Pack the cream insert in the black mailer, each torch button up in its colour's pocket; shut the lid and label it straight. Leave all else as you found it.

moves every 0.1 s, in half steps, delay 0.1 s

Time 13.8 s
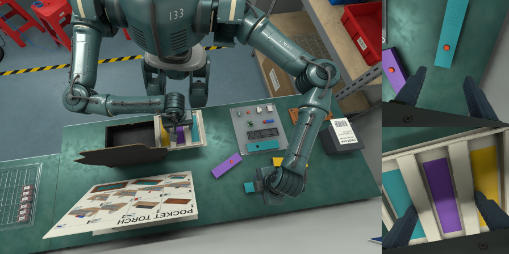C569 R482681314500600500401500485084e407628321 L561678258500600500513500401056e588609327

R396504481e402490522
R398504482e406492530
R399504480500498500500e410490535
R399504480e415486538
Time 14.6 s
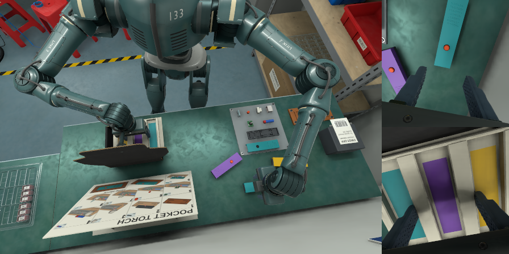C569 R440683306500600500401500484084e371624336 L561678258500600500513500401056e588609327

R471500495
R491500497
hold
hold
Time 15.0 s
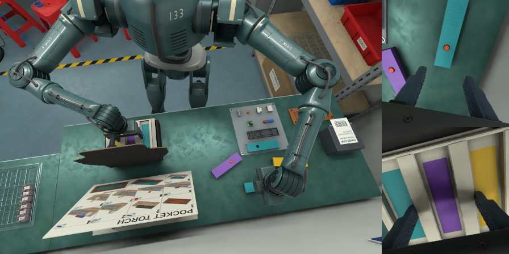C569 R437683305500600500401500484084e369623338 L561678258500600500513500401056e588609327

R499512496
R498524490
R499530492
R500530498
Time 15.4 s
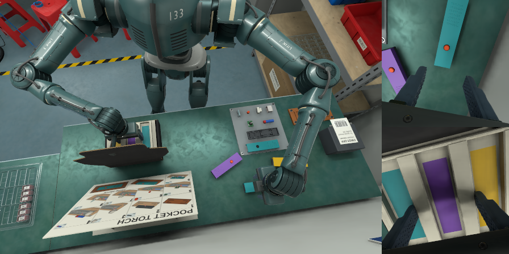C569 R436688304500600500401500485084e369625338 L561678258500600500513500401056e588609327

R500532500
R500536500
R500544500
R500548500
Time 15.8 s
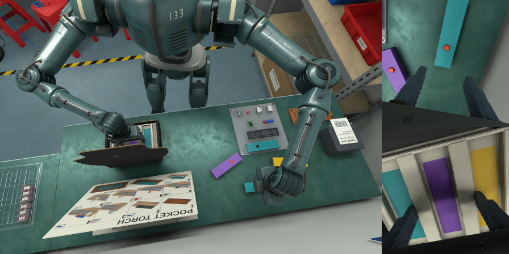C569 R436696304500600500401500484084e370629339 L561678258500600500513500401056e588609327

R500546500e506514501
R500540500
R500522500
R500506500
